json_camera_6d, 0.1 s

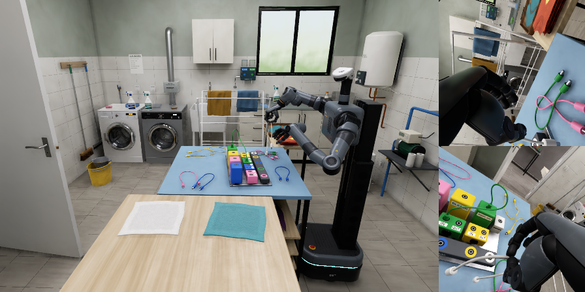R 353 -159 1763, -1 94 33, -96 -10 25, 0, tips 18 36 108, 24 51 110, 6 45 63, -14 43 56. L 416 -42 1831, -61 63 48, -5 57 -82, 37, tips 17 -20 124, 26 -73 125, 6 -73 125, -15 -73 121. Base. Camera 736, 0 -94 -34
{"right": {"position": [0.353, -0.159, 1.763], "rotation": [-0.270, 0.318, -0.909, -0.963, -0.097, 0.253], "gripper": 0.000, "thumb": [0.018, 0.036, 0.108], "index": [0.024, 0.051, 0.110], "middle": [0.006, 0.045, 0.063], "ring": [-0.014, 0.043, 0.056]}, "left": {"position": [0.416, -0.042, 1.831], "rotation": [0.792, 0.524, 0.314, -0.053, 0.570, -0.820], "gripper": 0.037, "thumb": [0.017, -0.020, 0.124], "index": [0.026, -0.073, 0.125], "middle": [0.006, -0.073, 0.125], "ring": [-0.015, -0.073, 0.121]}, "base": [0.000, 0.000, 0.000]}

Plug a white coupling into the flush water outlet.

{"right": {"position": [0.353, -0.160, 1.763], "rotation": [-0.270, 0.318, -0.909, -0.963, -0.097, 0.253], "gripper": 0.000, "thumb": [0.018, 0.045, 0.104], "index": [0.023, 0.043, 0.105], "middle": [0.006, 0.045, 0.063], "ring": [-0.013, 0.042, 0.056]}, "left": {"position": [0.416, -0.042, 1.831], "rotation": [0.792, 0.524, 0.314, -0.053, 0.570, -0.820], "gripper": 0.037, "thumb": [0.017, -0.019, 0.124], "index": [0.026, -0.073, 0.125], "middle": [0.006, -0.073, 0.125], "ring": [-0.015, -0.073, 0.121]}, "base": [0.000, 0.000, 0.000]}
